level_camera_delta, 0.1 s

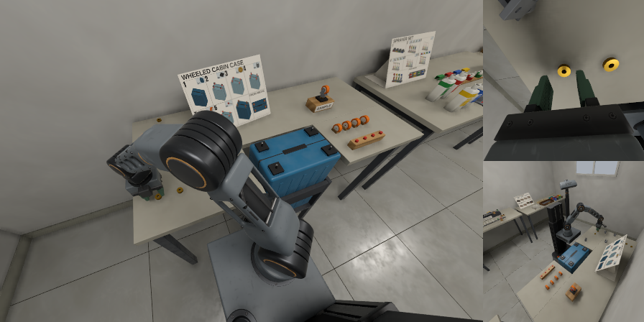R -321 568 296, -1 100 0, 93 1 36, 42. Base. Head -22 52. Camera 612, 0 79 62, 100 0 0

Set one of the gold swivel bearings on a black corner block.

R500511502500499500500 B500500500
